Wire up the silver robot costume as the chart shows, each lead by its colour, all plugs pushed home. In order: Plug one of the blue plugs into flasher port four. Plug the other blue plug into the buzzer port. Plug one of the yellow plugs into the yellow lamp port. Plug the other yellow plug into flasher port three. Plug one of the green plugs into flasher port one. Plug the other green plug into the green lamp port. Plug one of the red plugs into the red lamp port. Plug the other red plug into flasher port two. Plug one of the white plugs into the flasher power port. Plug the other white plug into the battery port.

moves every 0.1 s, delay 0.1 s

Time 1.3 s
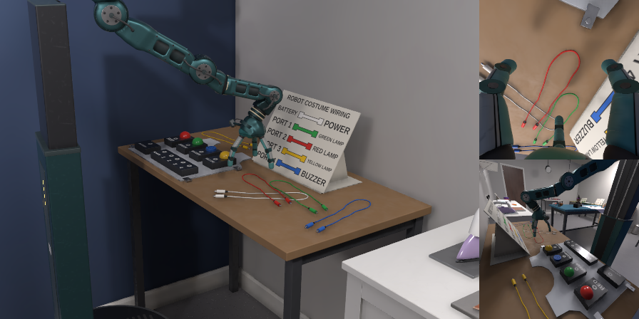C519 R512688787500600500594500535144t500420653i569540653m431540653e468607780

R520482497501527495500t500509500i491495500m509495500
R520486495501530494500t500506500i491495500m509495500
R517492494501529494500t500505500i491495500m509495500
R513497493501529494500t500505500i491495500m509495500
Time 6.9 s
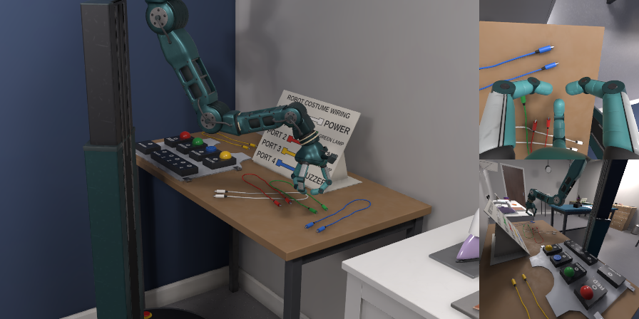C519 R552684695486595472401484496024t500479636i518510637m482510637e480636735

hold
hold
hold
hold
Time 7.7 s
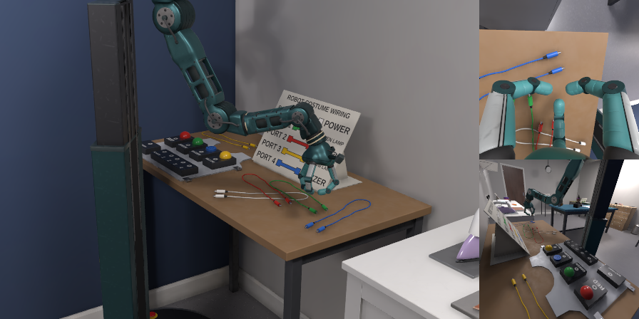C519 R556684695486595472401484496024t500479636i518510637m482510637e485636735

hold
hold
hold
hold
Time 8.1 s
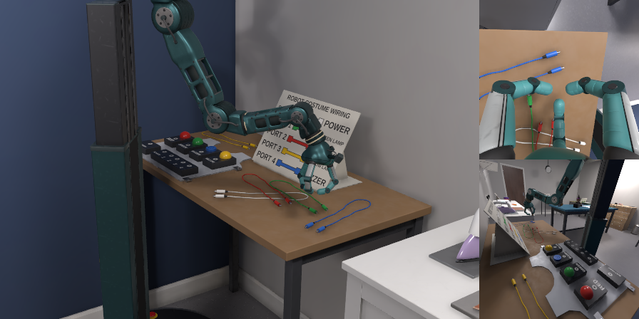C519 R555684695486595472401485496024t500479636i518510637m482510637e485636735

hold
hold
R499507498
R498517495
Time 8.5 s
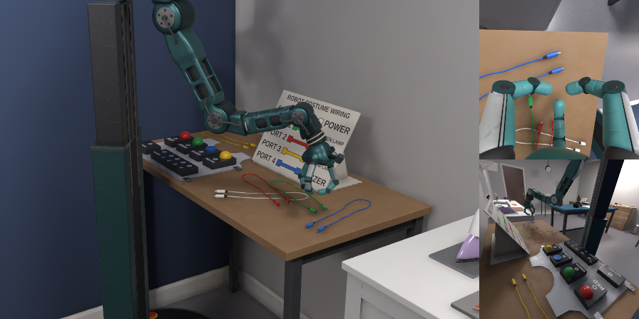C519 R555684695486595472401485496024t500479636i518510637m482510637e485636735

R498529491500499500500
R498537489
R498538489
R498533490
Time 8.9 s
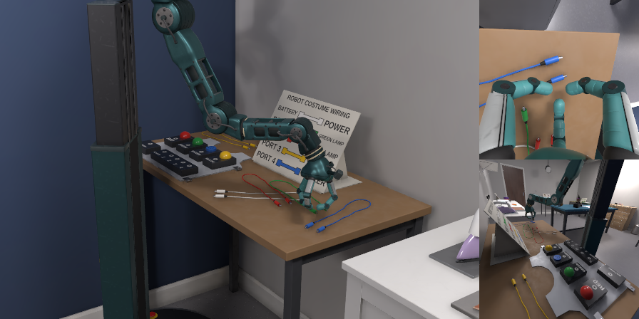C519 R555697691486595472401484496024t500479636i518510637m482510637e485636734

R499521494500499499500
R500510497
R500503499
hold
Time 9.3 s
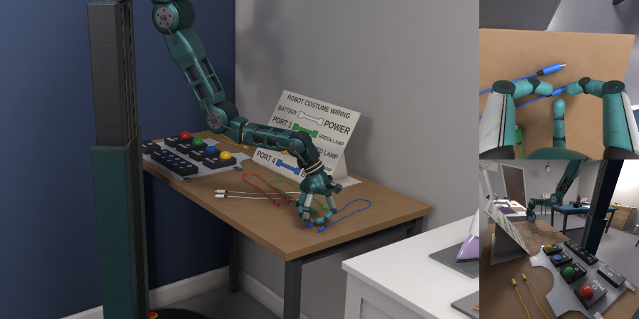C519 R554705688487595472401485495024t500479636i518510637m482510637e486635732

hold
R500500499
R500502498
R499503498
R499503499
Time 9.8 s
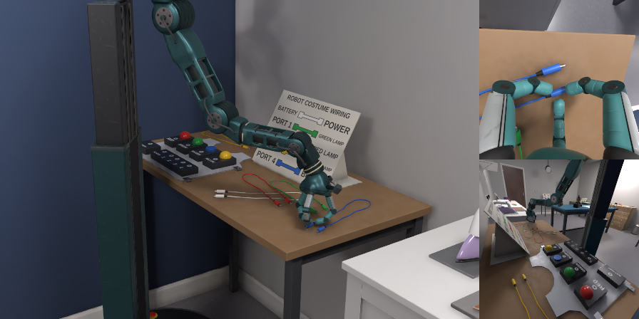C519 R554705688487595472401485495024t500479636i518510637m482510637e486635732

R499503499
R500503500
R500503500
hold
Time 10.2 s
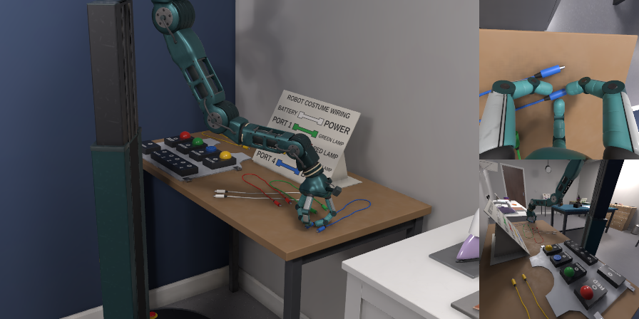C519 R554707688487595472401485495024t500479636i518510637m482510637e486635731

R500502500
R500503500
R500503500
R500503500
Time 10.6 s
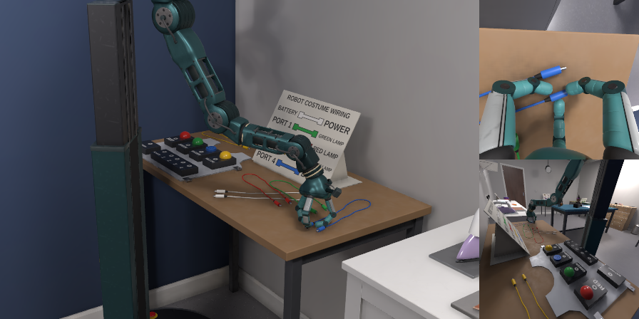C519 R554708688487595472401485495024t500479636i518510637m482510637e487634731

R500504500
R500505500
R500500500
hold
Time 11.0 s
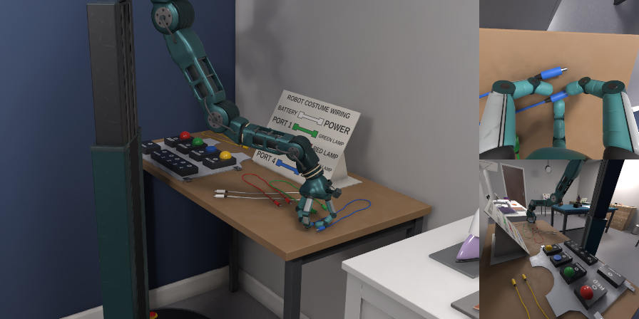C519 R554708688487595472401485495023t500480636i518510637m483510635e487634731

hold
hold
hold
hold
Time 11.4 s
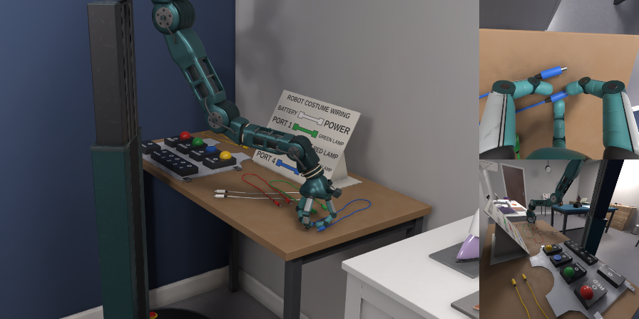C519 R554708688487595472401485495024t500480636i518510637m483510636e487634731

hold
hold
Rt500500501
Rm499501501
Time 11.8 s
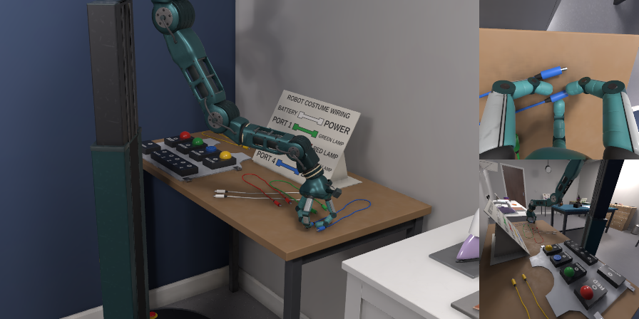C519 R554708688487595472401485495024t500480636i518510637m483510636e487634731

R499501501
R497501501500500501500
R497501502
Rt500499500
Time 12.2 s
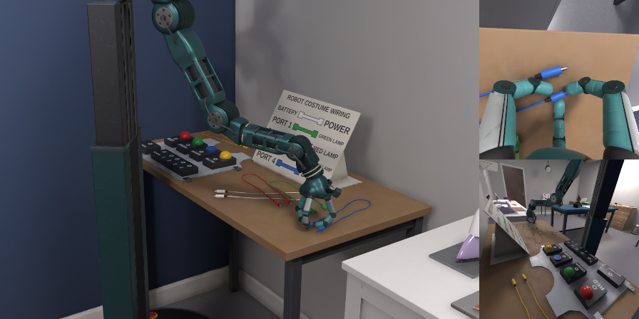C519 R554708688487595472401485495024t500480637i518510637m482510636e486634731

hold
hold
hold
hold
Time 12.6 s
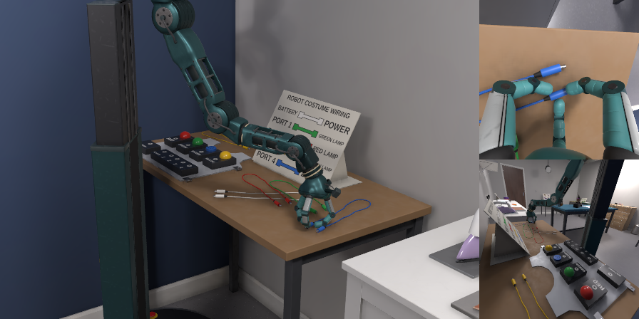C519 R553708688486595472401484495024t500480636i518510637m482510636e486635732

hold
Rt500505500i496497500m504498500
hold
R500501500i495497500m504498500
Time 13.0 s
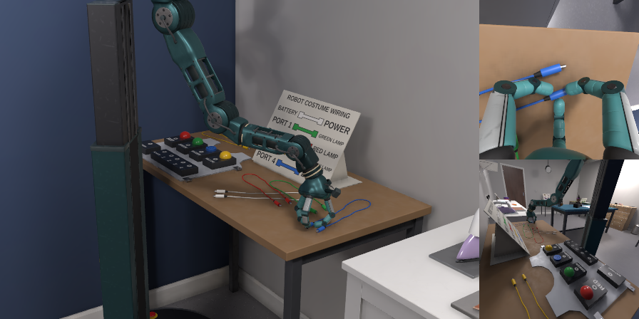C519 R553708688486595472401484495020t500482636i516509637m484509636e486635732

Rt500504500i498499500m504498500
Ri501500500m500500501
Rt500499500i499499499m501500500
Rt500500499i496497498m503498498
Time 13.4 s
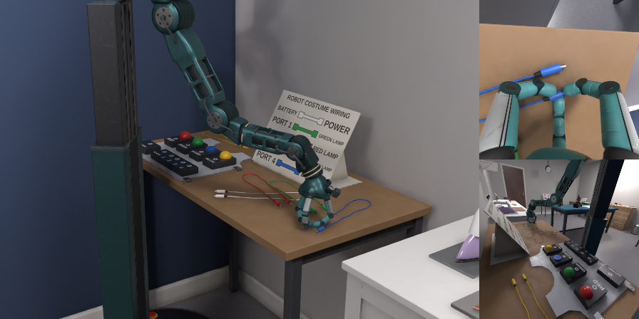C519 R553708688486595472401484495015t500486637i514508637m486508637e486635732

Rt500501498i494497497m505497497
Rt500502498
R500501500
hold
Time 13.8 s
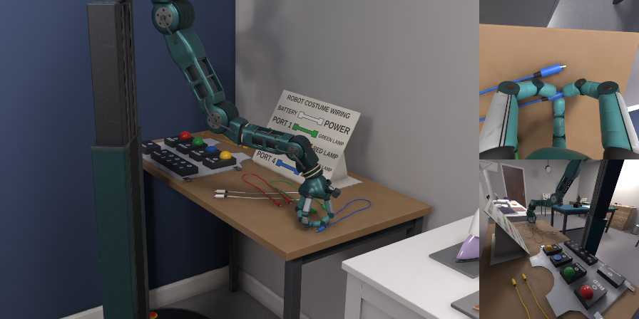C519 R553708688486595472401484495013t500486635i513507636m487508636e486635732

hold
R498490505500497501500m505497497
R495477511500492502500t500502499
R491463521501486503500
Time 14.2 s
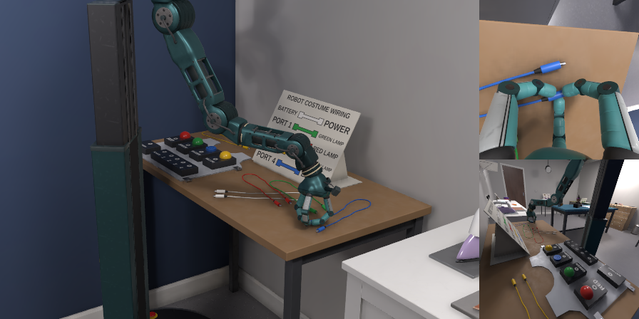C519 R552704690487595472402483490013t500486635i512507636m487508636e484636733

R484456531502482504500
R478458540503478505500m505497496
R474466545503475506500
R470477550503474506500
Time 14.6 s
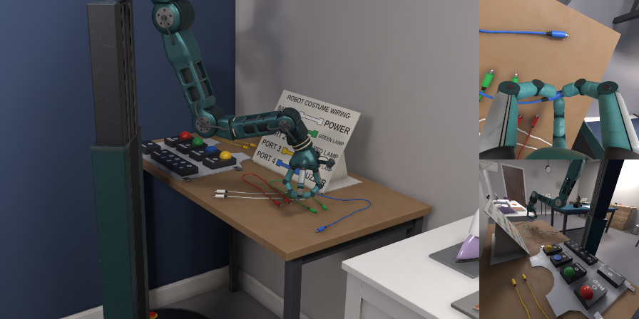C519 R544687706490595471411478460013t500486635i512507636m487508636e474641740

R468486552504474506500
R466493553504473507500
R466497553504473506500t500501500
R465500554505474506500
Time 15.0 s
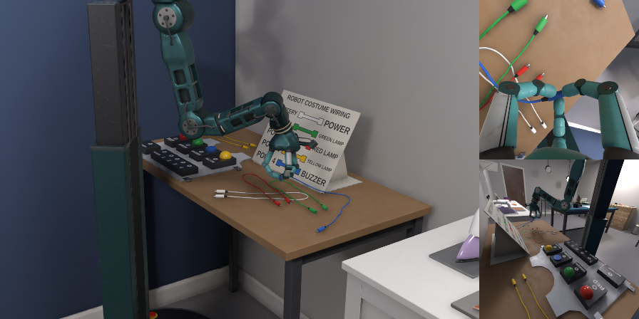C519 R532683725493596471431475432013t500486635i512507636m487508636e465644745

R465501554506474506500
R465501553506473505500i496498497
R464500553505473505500
R464499553505473505500
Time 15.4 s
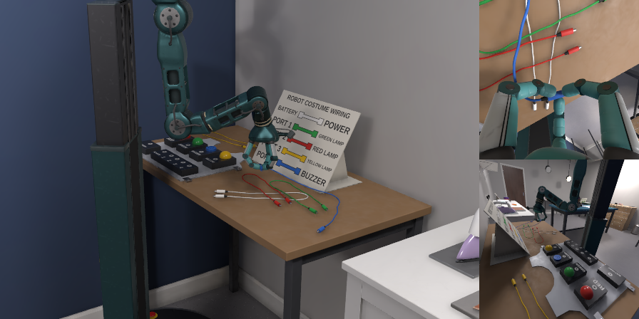C519 R517683747497597476464477410013t500486636i512507636m487508636e452645749

R464498552506472506500
R463498552506471506500
R463497552506471505500
R463497551507471505500m505496496
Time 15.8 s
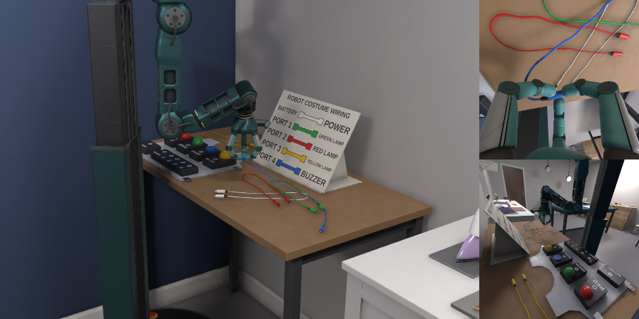C519 R502682769499598482505482402013t500486636i512507636m487508636e444645749

R463497550507471506500i496498498
R462499548507471506500i496498498
R463501546507470506500i496498498m505496496
R464503542506471507500m505496496
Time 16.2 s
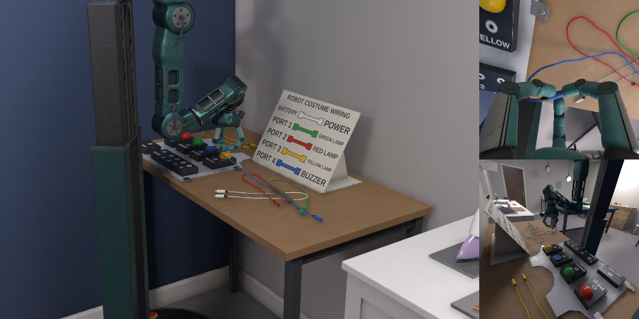C519 R486681790498599489546491412013t500486636i512507636m487508636e443645746

R465506539505471508500m505496496
R468511533504472508500m505496496
R473515528503475507500m505496496
R480516520501480506500m505496496
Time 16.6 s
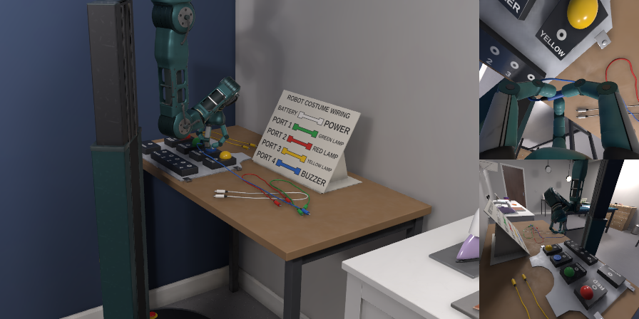C519 R472684804492599493578501437013t500486636i512507636m487508636e448645749

R486515513501485505500m505496496
R492512507501490503500m505496496
R495508504501494502500i497499498m504496496
R497504502500497501500t500501500i498499499m504497497
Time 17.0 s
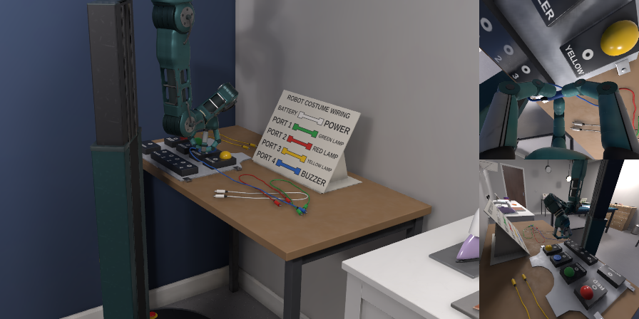C519 R466690809488599491589507455013t500486636i512507636m487508636e452645753

R499502501500499501500m504497497
R500501501m504497497
Rm504497497
hold
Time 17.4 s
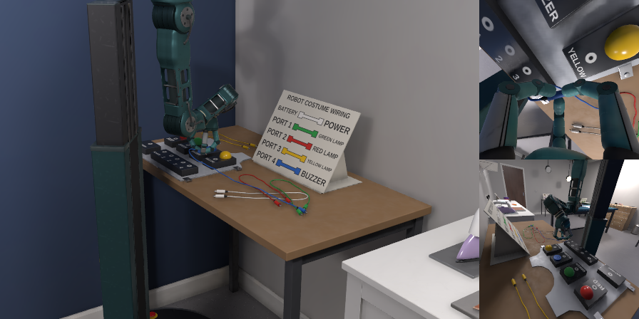C519 R466691810487599491589507456013t500485636i512507636m487508636e452645753

hold
R502509501t500502498i496498497m506495495
R503518503500499501500t500503497i494497496m507494494
R503520503t500503498i494497496m507494494
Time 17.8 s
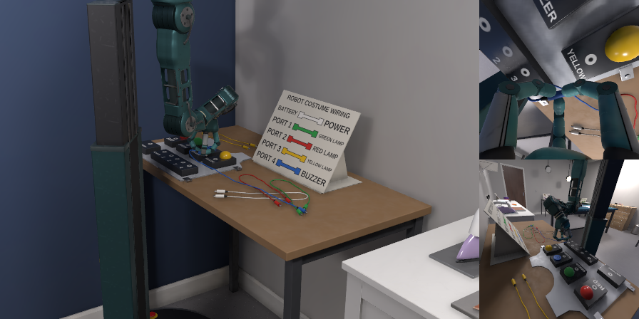C519 R467695810487599491589508456012t500486635i512507636m487508636e452645754

R503517503i494497496m507494494
R504513502m507494494
R505508503m507494494
R507503504501500499500i495497496m507494494
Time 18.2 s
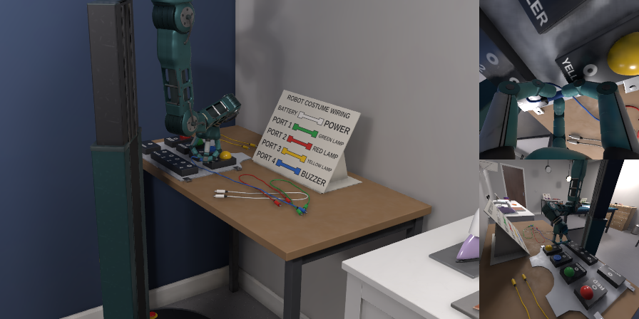C519 R468700812486599491590508456012t500486635i512507636m487508636e453645755

R508499505502500498500m507494494
R508497506502500497500i495498497m507494494
R508496507503500495500t500504498m508493493
R509496507505500493500i495497496m509493492
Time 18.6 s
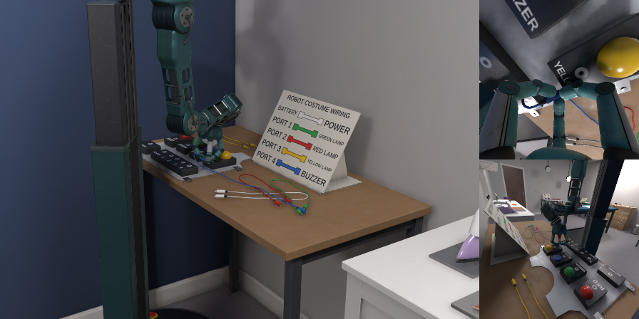C519 R471700813490599493590506456009t500486635i508505633m486508636e454645756

R507496505505500492500i498499498m509493493
R504494503504500494500t500502499i502501501m506495496
R501491501503500496500i503502502m505495496
R498487499i501500500m506495495
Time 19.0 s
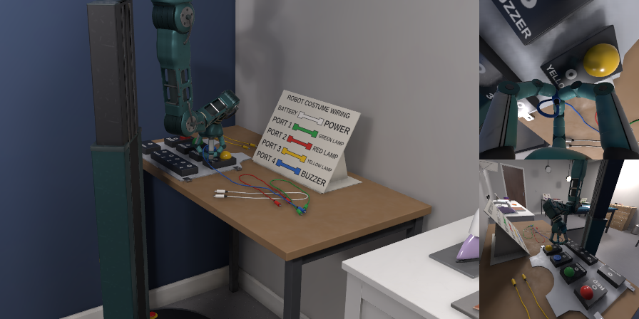C519 R473697815499600500590500457009t500485636i508505633m487507636e452645754

R495485497501501499500m505496496
R484488490500504500500i500500501m503497497
R472492483500508500500m503497498
R468496480500509500500m503497497
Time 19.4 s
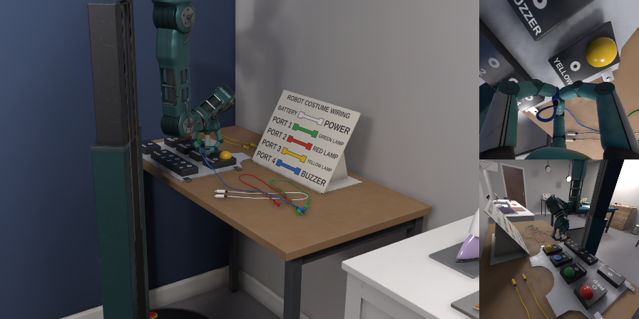C519 R469692812500600500588500453009t500485636i508505633m488507635e450645751

R470499481500509500500m503497498
R477502486500507501500i500500499m503497497
R483503490500505501500m503497497
R490503494500503500500m503497498
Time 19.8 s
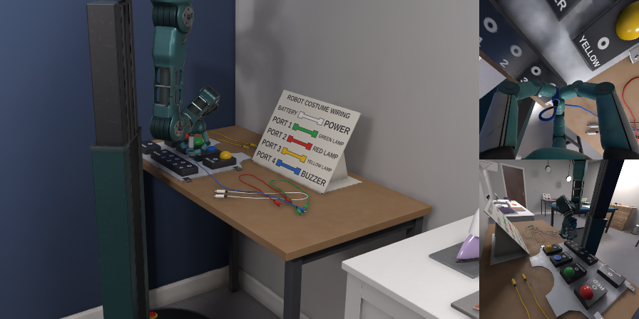C519 R458692805500600500582500443009t500485636i508505634m488507635e443644738

R493503496500502500500m503497498
hold
R498501499
hold
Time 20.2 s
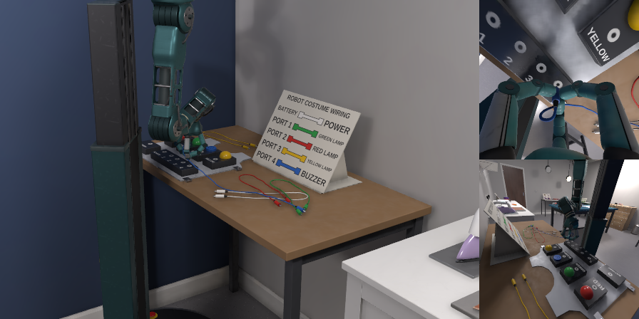C519 R455693804500600500581500441009t500485636i508505633m488507635e442643734

hold
hold
hold
R501502499498500501500
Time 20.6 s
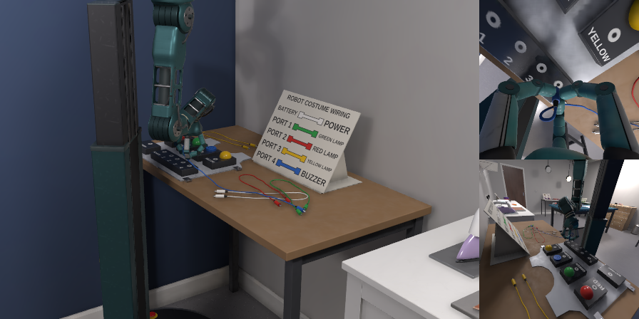C519 R455693804500600500581500441009t500485636i508505633m488507635e442643734

R501504498496500501500
R502506498495500502500
R502506499495500502500
R501506499
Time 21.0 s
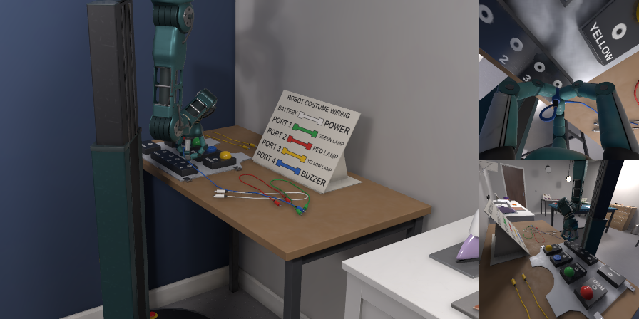C519 R455696803498600494581498441009t500485636i508505633m488507635e443644737

R500505499
R500505499
R500504500
R500504500t500503498i499499500
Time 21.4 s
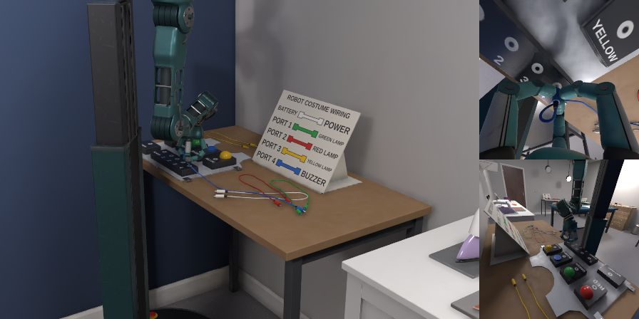C519 R455697803497600493581498441008t500485636i508505633m488507635e443644737

R500505500t500504498i498499500m505497498
Rt500505498i497498499m506497497
Rt500505498i497498498m507496496
Rt500506497i496498497m508495495
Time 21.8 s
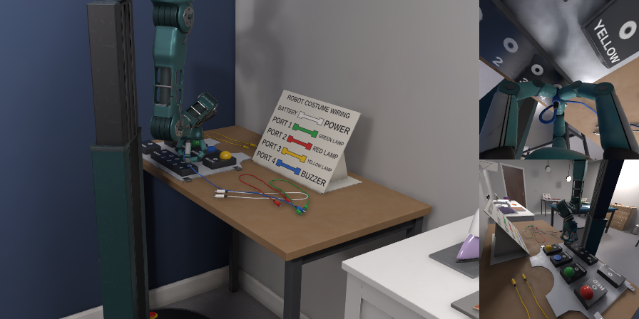C519 R455698803497600493581498441007t500486635i507504633m488507635e443644737

Rt500507496i495497496m509495494
R501503500t500508496i494496496m510494494
R501504500499500501500t500508495i493496495m511494493
R502505500
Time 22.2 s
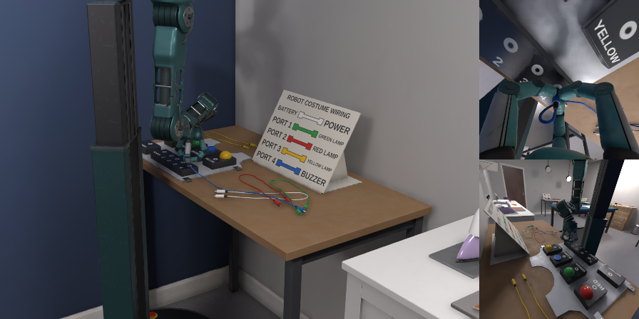C519 R455698803497600493581498441007t500486635i507504633m488507635e443644737

R502507500t500509495
R501508500
R501509499
R501509499
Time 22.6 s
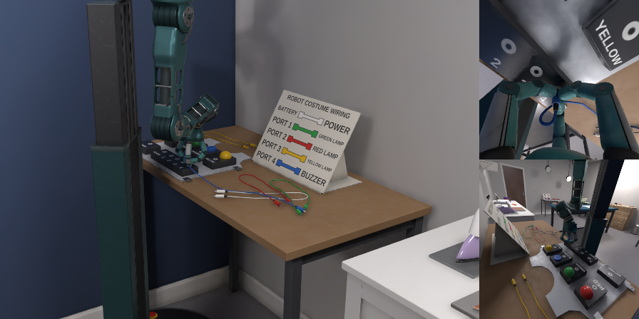C519 R455700803496600493581499441007t500486635i507504632m488507635e443644737

hold
hold
hold
hold
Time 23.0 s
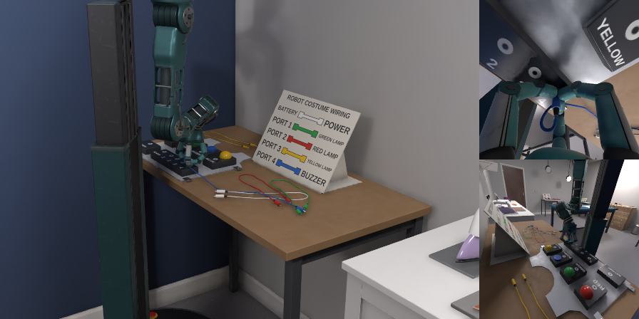C519 R456701803496600493581499441006t500487634i507504632m488507635e443644737

R500502500t500507496
R500500500t500505498i497498499m508495495
Rt500499501i504502502m502499499
Rt500495502i508505504m497502501
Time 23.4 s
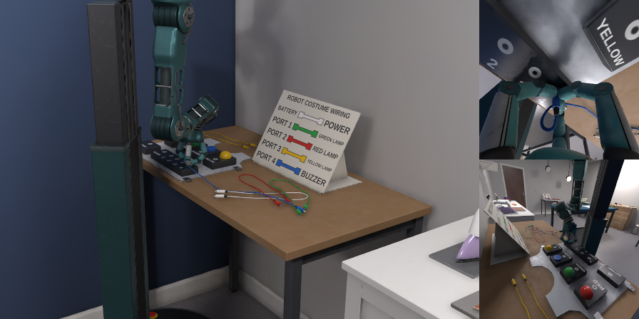C519 R456701803496600492581498441007t500487635i507504633m488507636e443644737

Ri509505504m496502501
Rt500496501m496502501
hold
Rt500499500
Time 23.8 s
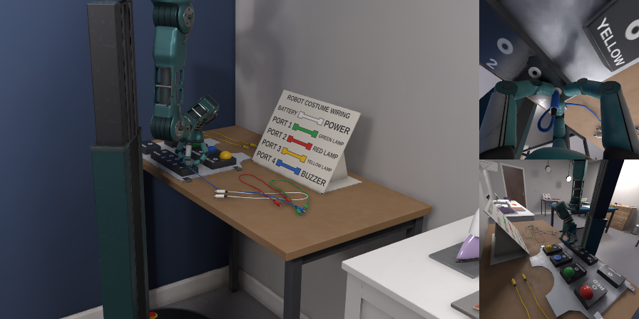C519 R456701803496600492581498441019t500482637i515509636m484509636e443644737

Rt500501500
Rt500501500
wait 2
R499496500502500500500t500501499i498499499m501499499
R498492499504500499500t500503498i496497497m504498497
R497491499505500497500t500505497i493496496m507496496
